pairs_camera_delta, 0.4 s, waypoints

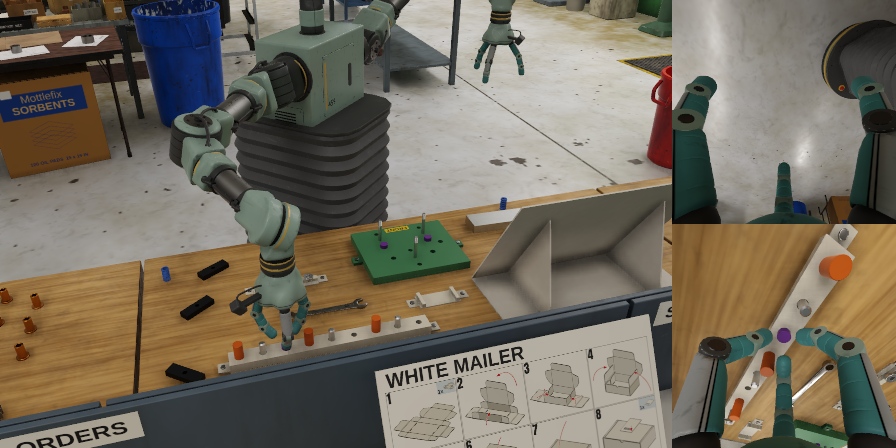R -95 202 1081, 3 85 52, -24 -50 83, 30, tips 0 -23 146, 20 12 146, -20 11 146. L 492 -473 1821, 3 85 52, -52 45 -72, 142, tips 0 82 147, 71 -41 147, -71 -41 147. Base. Camera 788, -3 -86 -52

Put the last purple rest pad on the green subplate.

R: position x=+1 y=+18 z=+12 rotation rx=-0.1 ry=+0.0 rz=+0.0 grip=-1 thumb thumb_x=+0 thumb_y=+0 thumb_z=+0 index index_x=+0 index_y=+0 index_z=+0 middle middle_x=+0 middle_y=+0 middle_z=+0 | L: position x=+0 y=+0 z=+0 rotation rx=-0.1 ry=+0.0 rz=+0.0 | base forward=+0 left=+0 turn_left=+0.0
